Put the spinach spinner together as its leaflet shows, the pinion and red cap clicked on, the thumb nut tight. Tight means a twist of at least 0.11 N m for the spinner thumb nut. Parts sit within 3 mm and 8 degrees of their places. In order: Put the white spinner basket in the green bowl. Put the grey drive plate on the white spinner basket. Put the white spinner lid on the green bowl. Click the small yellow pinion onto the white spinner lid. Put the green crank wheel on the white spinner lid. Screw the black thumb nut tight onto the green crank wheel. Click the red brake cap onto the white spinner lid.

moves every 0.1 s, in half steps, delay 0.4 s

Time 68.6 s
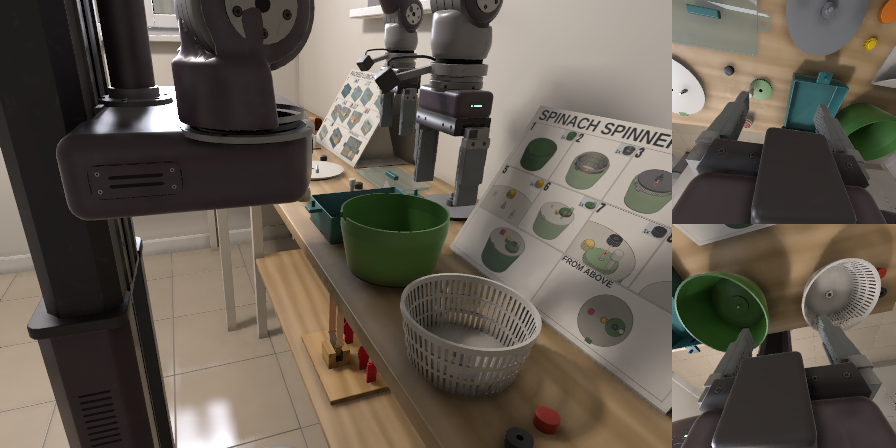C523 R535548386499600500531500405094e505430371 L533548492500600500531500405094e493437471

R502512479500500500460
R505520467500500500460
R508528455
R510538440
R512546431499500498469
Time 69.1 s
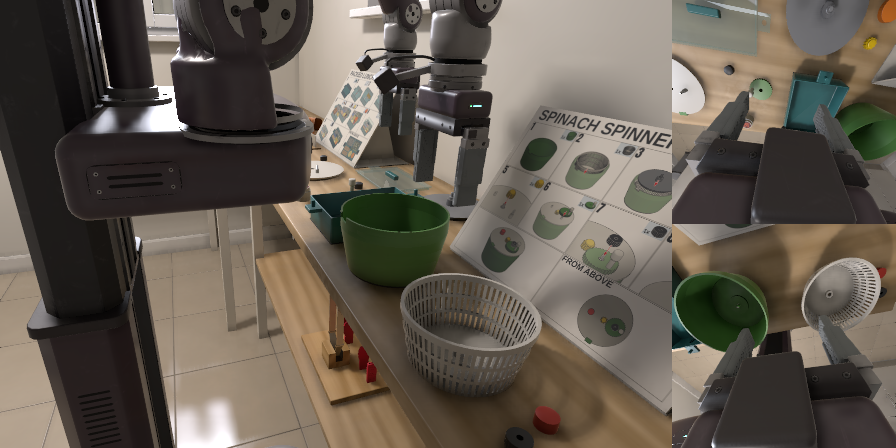C523 R535548386499600500531500405094e506430371 L533548492500600500531500405094e493437471

R513550424
R514550425499498498500
R512542435
R508534446
R506524460
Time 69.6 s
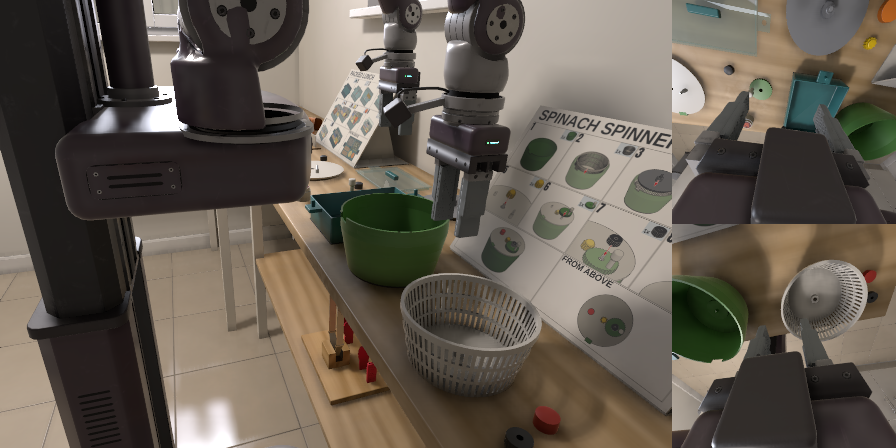C523 R537557373499600500531501405045e514435366 L533548492500600500531500405094e493437471

R503516472
R500508485
hold
R499498498499500498500
R498498501
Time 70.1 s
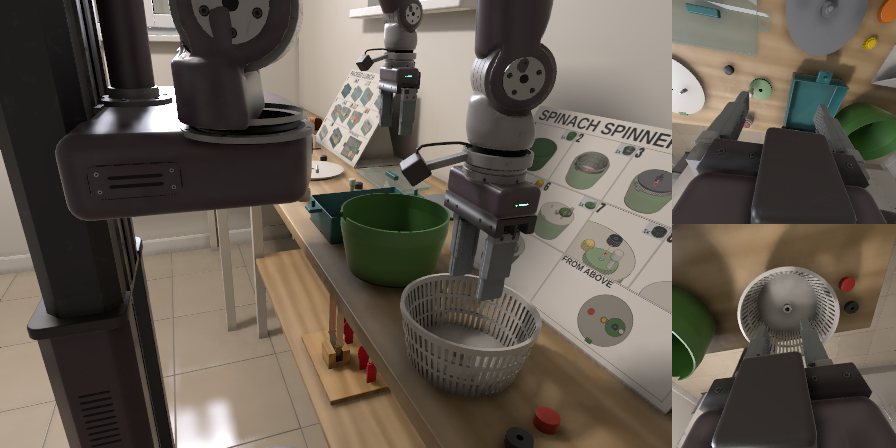C523 R541568358499600501532501405045e524443357 L533548492500600500531500405094e493437471

hold
R497502499
R497512499
R496526502
R493548503e520544504 Le500498500
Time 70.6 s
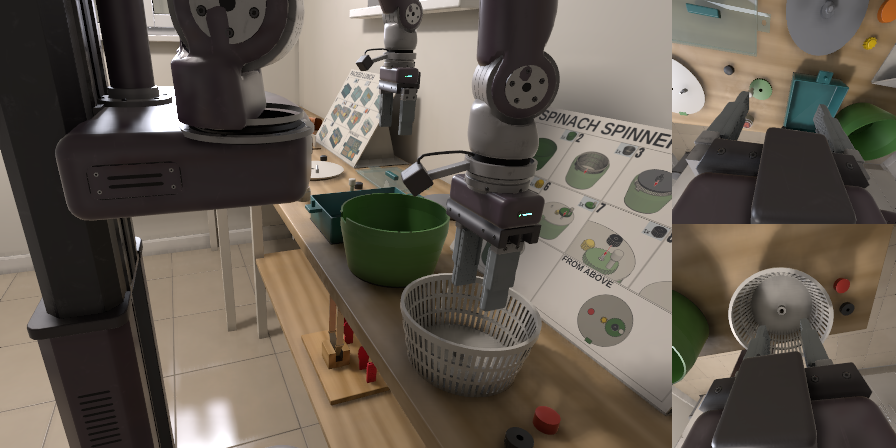C523 R541569356500600500532500405045e524444356 L533548492500600500531500405094e493437471

R491564504e517562503 Le501498502
R492570501e517568503 Le503498501
R494566501e534562502
R496552500e538548502
R500534500e527534501
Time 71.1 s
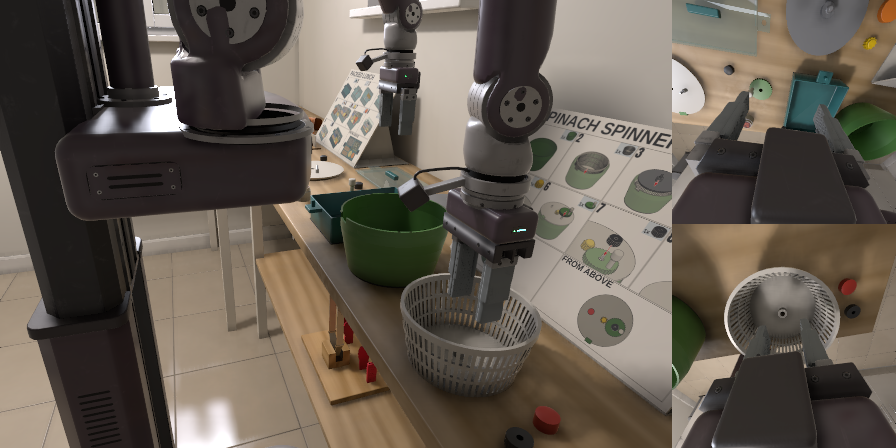C523 R540575356499600500532500405045e527449356 L533548492500600500531500405094e493437471

R497516499
hold
R497498499
R499498498500500500460
R500498500500500500460
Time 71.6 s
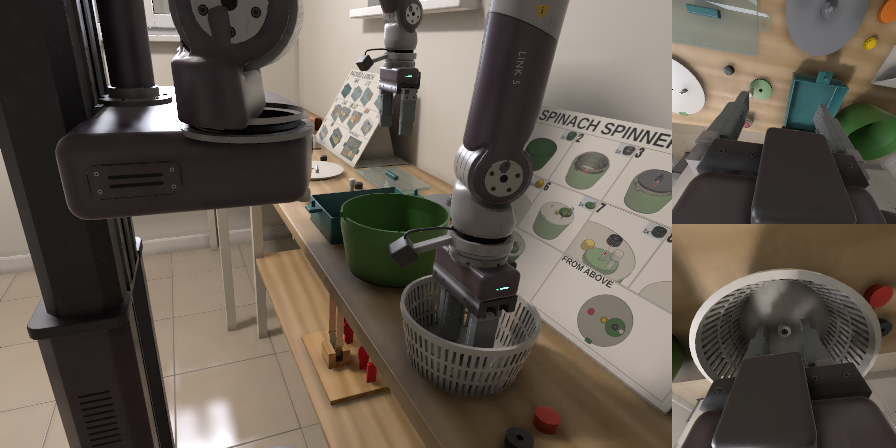C523 R539591357499600500532500405045e535464357 L533548492500600500531500405094e494436471

R500498500500500500463
hold
hold
hold
hold
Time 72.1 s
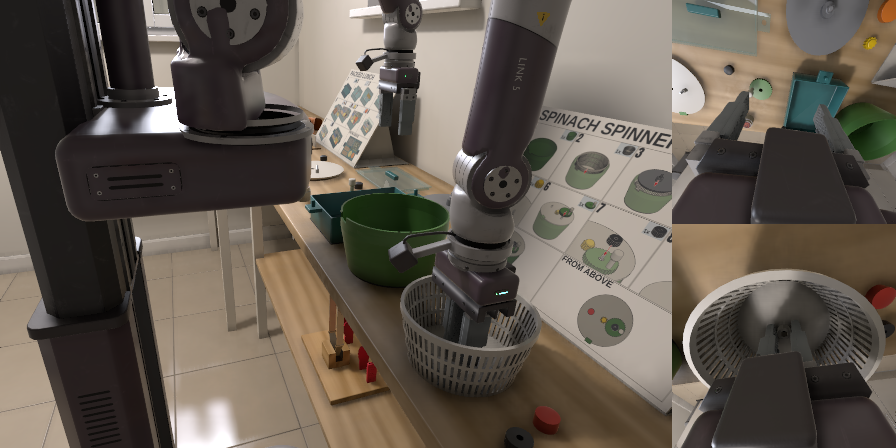C523 R539591357500600500532500405016e535464357 L533548492500600500531500405094e494436471

hold
R497498499
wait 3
R496486502
R496472502e495474504 Le502500499
R497454503e495456504 Le503502501
R494440507e494442507 Le501502502
R493422519500502500500e485426516 Le500504500
R490414531
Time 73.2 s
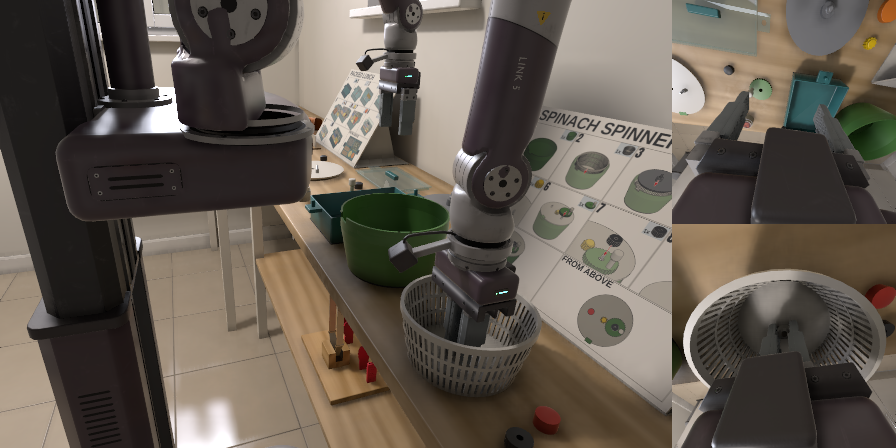C523 R539590357500600500532500405016e535463357 L533548492500600500531500405094e494436471

R485420549500502500500
R480430566e432442544
R476442583501502502500
R474456593501502502500
R473472600501502502500
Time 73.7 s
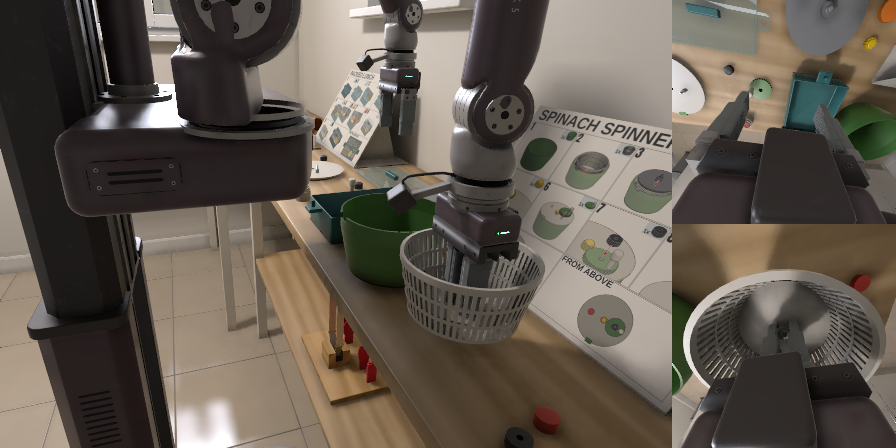C523 R538573361500600500531500405016e530446360 L533548492500600500531500405094e493436471

R471486601
R471496601503502501500
R471500597
R473502585503502501500
R478502567
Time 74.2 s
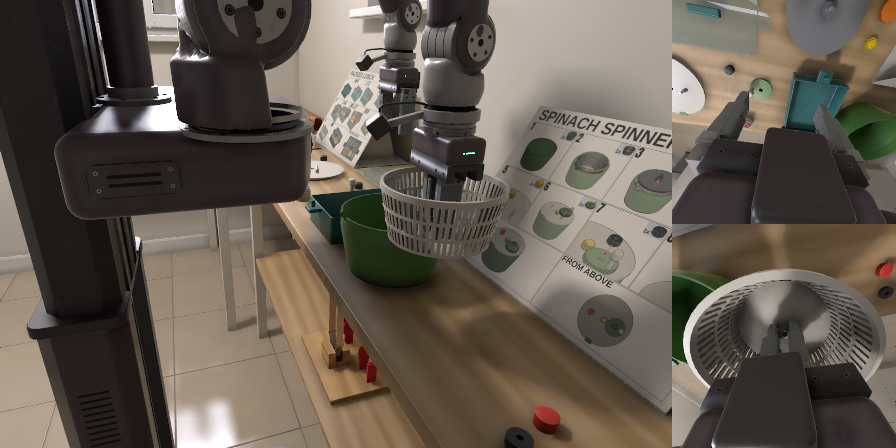C523 R533560382501600499529499404016e515435374 L533548492500600500531500405094e493437471

R485504549
R489502534503502501500
R492500517
hold
hold
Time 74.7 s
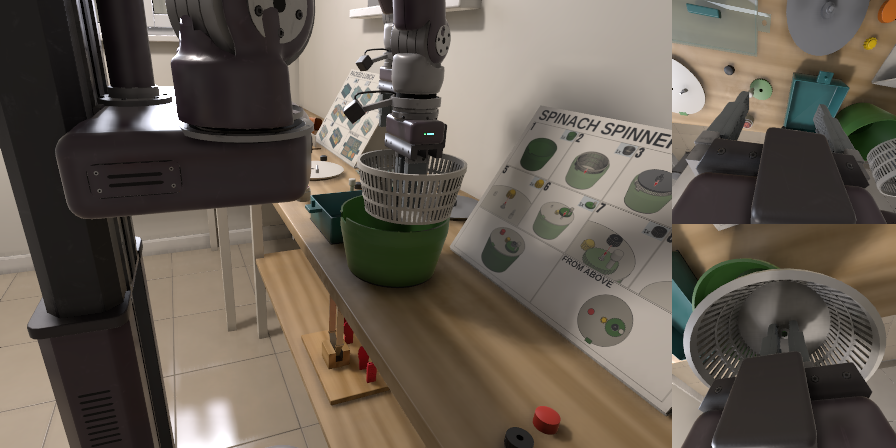C523 R527560405501600498527498404016e509437388 L533548492500600500531500405094e493437471

hold
hold
hold
R501500497
hold
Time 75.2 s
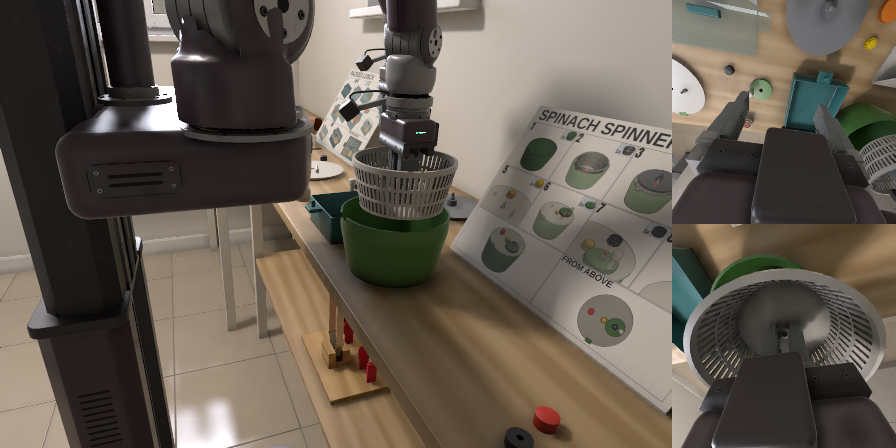C523 R526560410500600499526500404016e508438391 L533548492500600500531500405094e493437471

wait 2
R494500507
R492506517
R492520526
R493536527503500501500
R492554517
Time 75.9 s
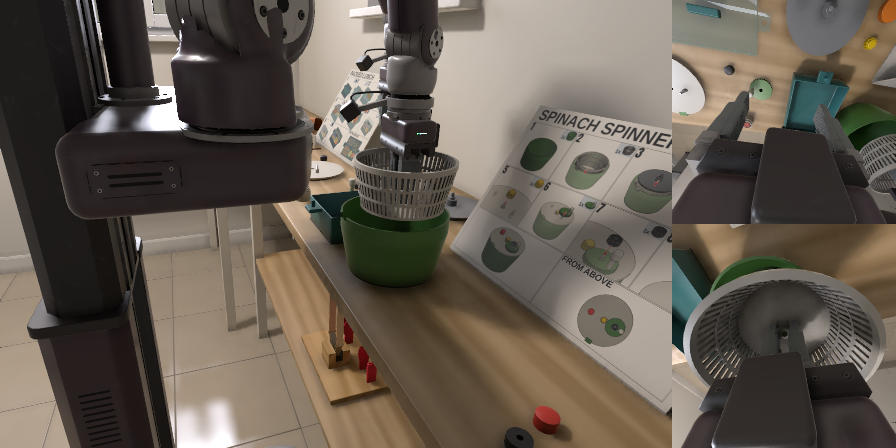C523 R526560410500600499526499404016e509438391 L533548492500600500531500405094e493437471

R495568504
R499568498
R499556498
R499540498
R498528496
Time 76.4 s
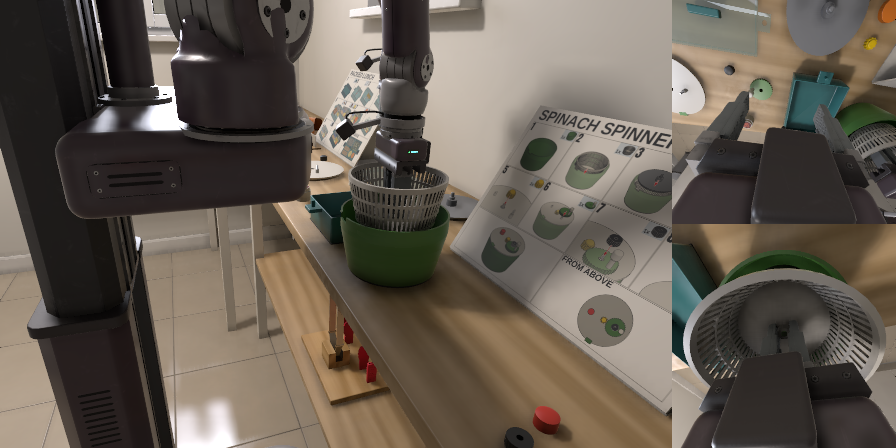C523 R524570416499600500527500404016e511445398 L533548492500600500531500405094e493437471

R498512496
hold
hold
R497506499
R497514499
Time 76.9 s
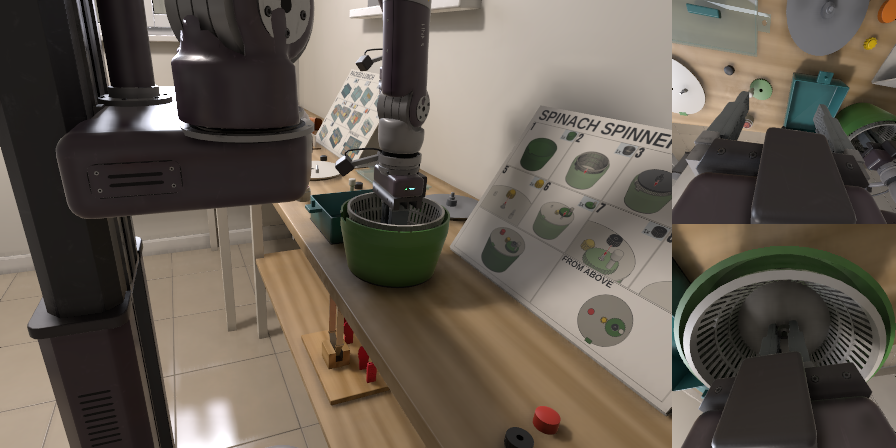C523 R525583415500600500527500404016e515457404 L533548492500600500531500405094e493437471

R497518499
R499518498
R498516496
R498514496
hold
hold
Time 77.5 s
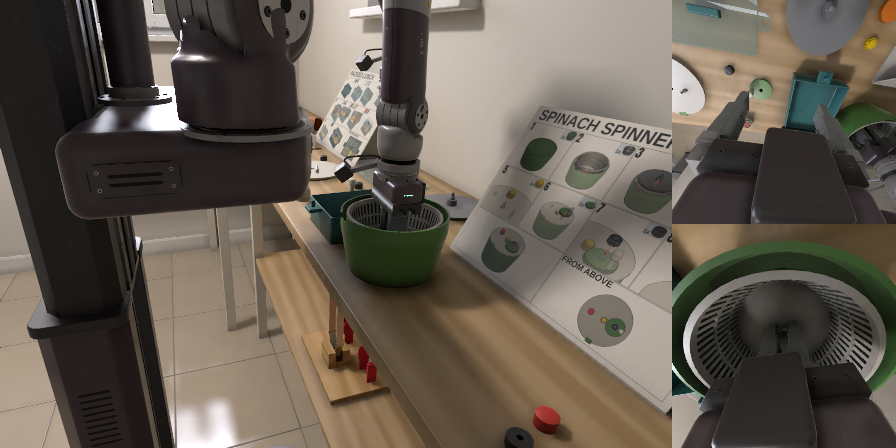C523 R524586416500600500527500404016e516460405 L533548492500600500531500405094e493437471

hold
R499500498499500498516
hold
R497498499
hold
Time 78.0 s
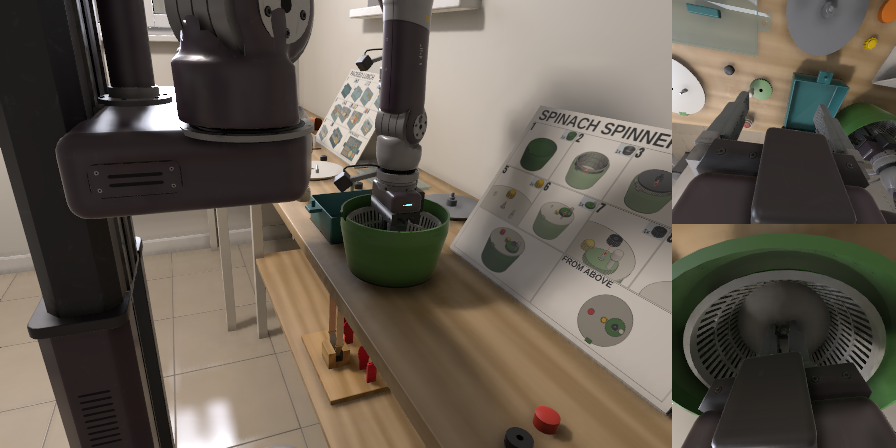C523 R524589415500600500527500404016e517463406 L533548492500600500531500405094e493437471

hold
hold
R499486498 L509506496500500500460
R500468496500500500513 L522516495500500500460
R501446493 L539528493500500500474
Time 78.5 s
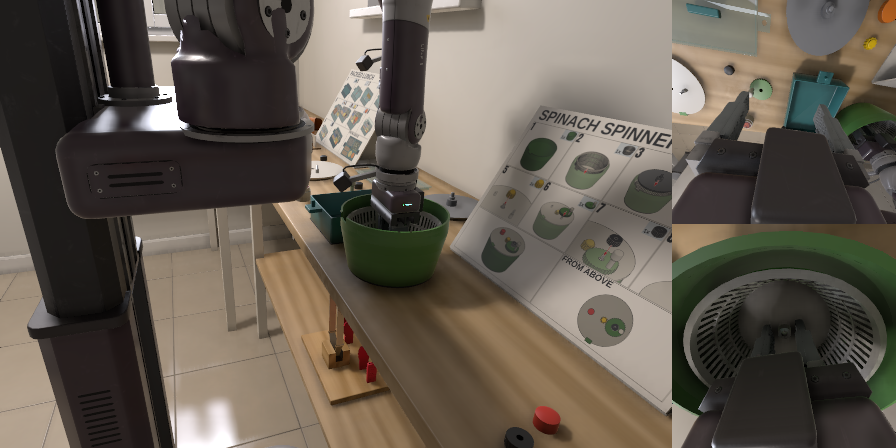C523 R524589416500600500527500404032e517463406 L533548492500600500531500405094e493437471

R503428488 L551540492
R504412476 L568552491
R509402461 L579560490502498499500
R514410439 L585564488
R520424418 L582564487501498497500
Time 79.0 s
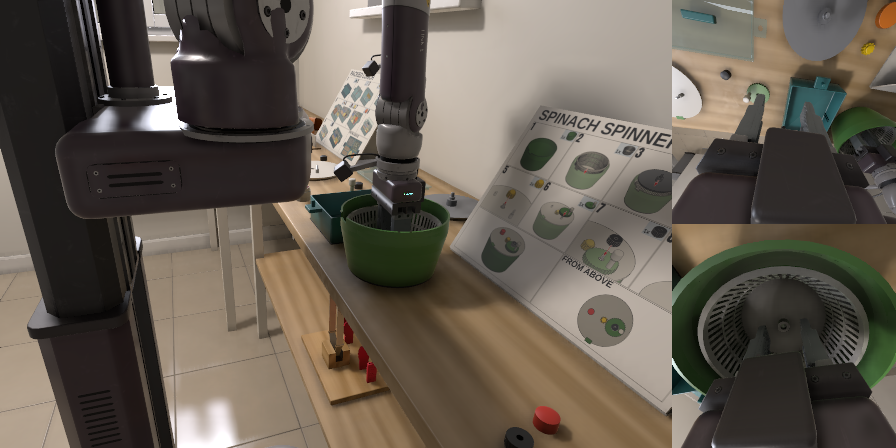C523 R524583415500600500527500404045e515457404 L537551492500600499531499405050e497441471

R523446401 L572554489
R528460393 L562546491
R528472388 L546534494
R527476386 L531522497
R527480386 L514510498
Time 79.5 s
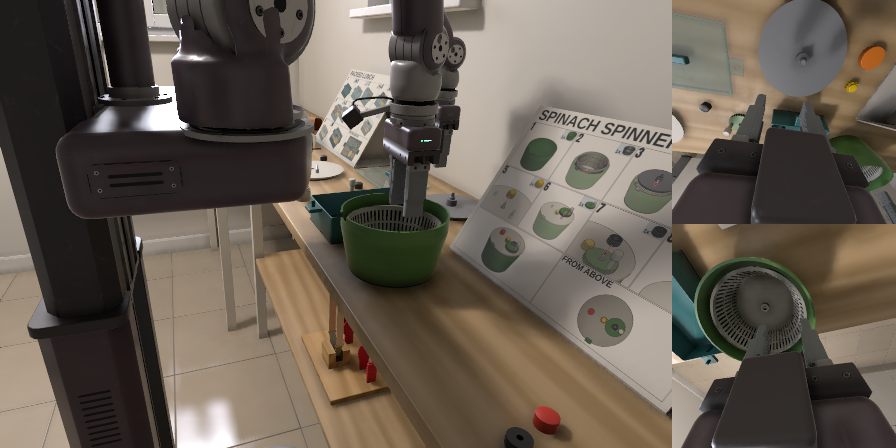C523 R527560403500600501527501404045e510437386 L558567489499600500532500405050e513460472

R527482385
R527482386
R527484386
R523486401
R518488415
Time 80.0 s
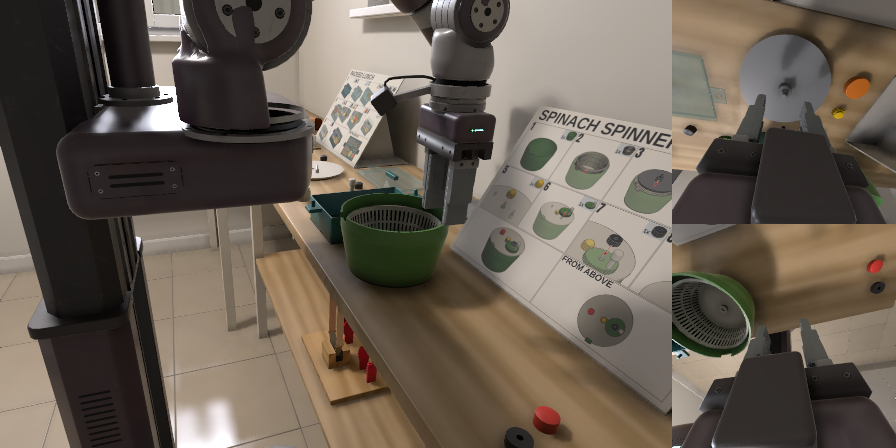C523 R535552375500600502527502404045e510430366 L569576488499600500532500405050e519472471

R513492437
R509494456
R503496479
hold
R499498498497500499500
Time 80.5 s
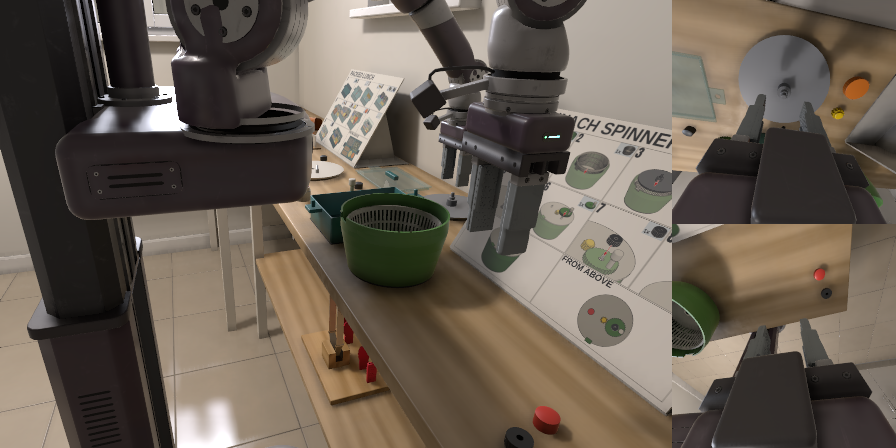C523 R541548349500600502527502404045e510428352 L569576488500600500532500405050e519472471

hold
hold
hold
hold
hold
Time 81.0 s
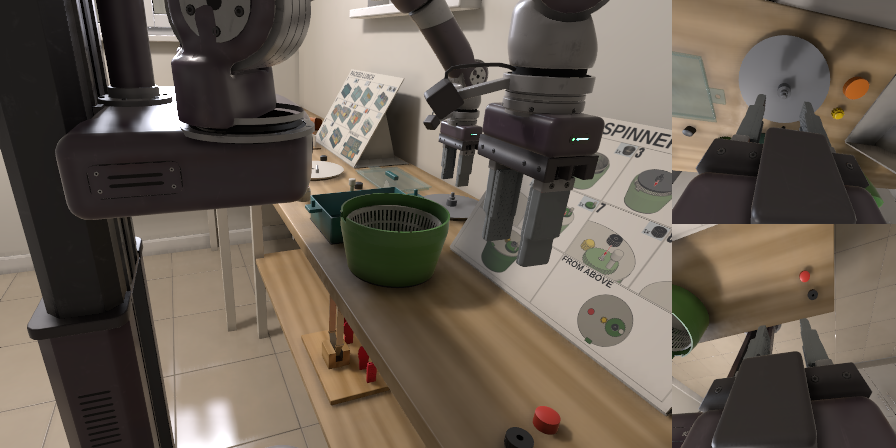C523 R543548343500600501527501404045e511429349 L569576488500600500532500405050e519472471

R496498502 L496498502
hold
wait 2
L499510498
L499526498
L500544500
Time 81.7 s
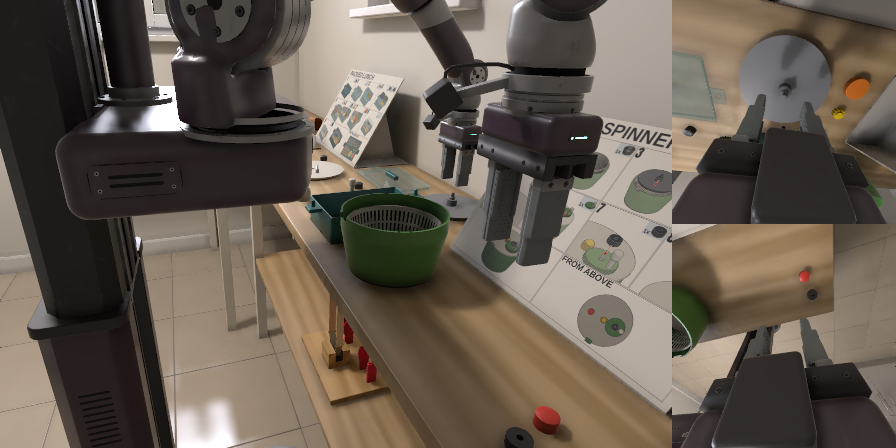C523 R542548343500600500527500404045e511428349 L569576488500600500532500405050e519472471

L498554501
L498548501
L497536499
L497516499
hold
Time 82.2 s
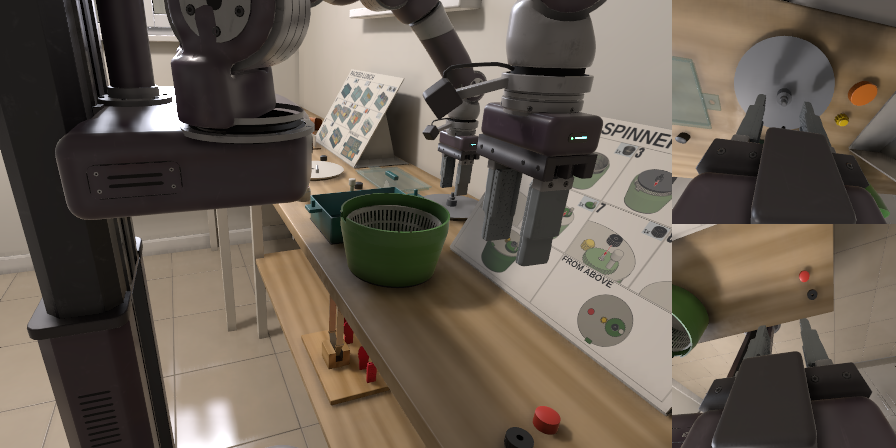C523 R542548343500600500527500404045e511428349 L569583488500600500532500405050e520477471

hold
L498498501500500500460
L498498501500500500460
L498498501500500500464
hold
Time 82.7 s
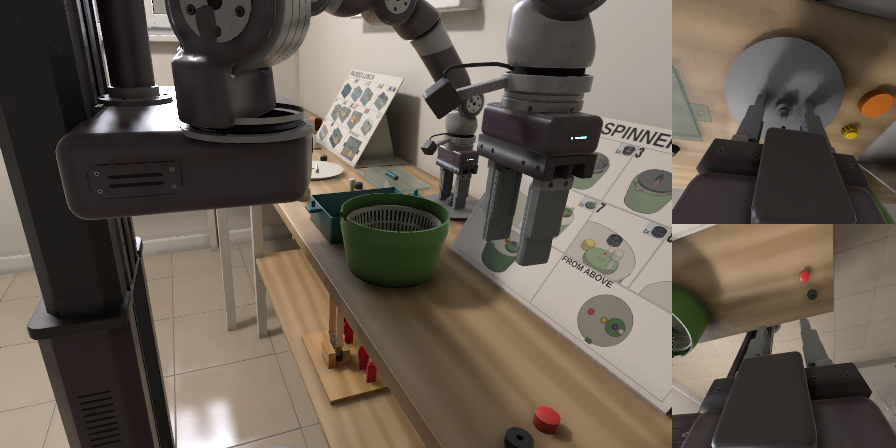C523 R542548343500600500527500404045e511428349 L569589488500600500532500405050e522483472

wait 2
L497484499
L497468497
L495446494
L491428489500500500500
L481412478
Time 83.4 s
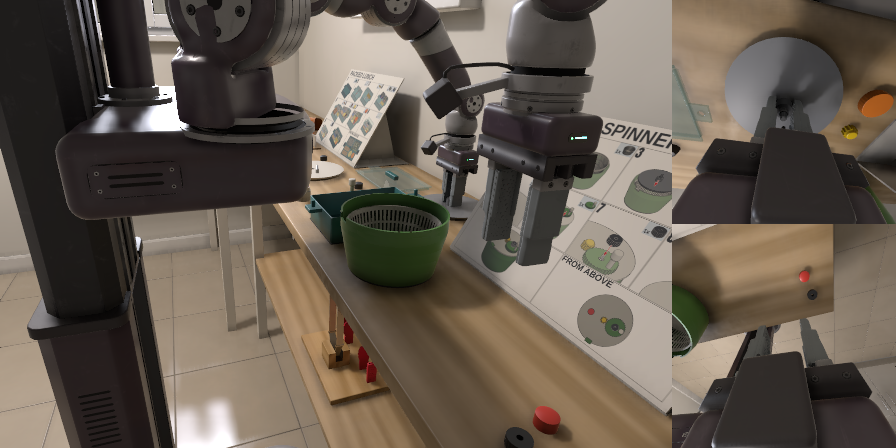C523 R542548343500600500527500404045e511428349 L569589488500600500532500405023e522483472

L471408460500502500500
L458420438
L446440421499502503500
L439458409
L437470406499504503500
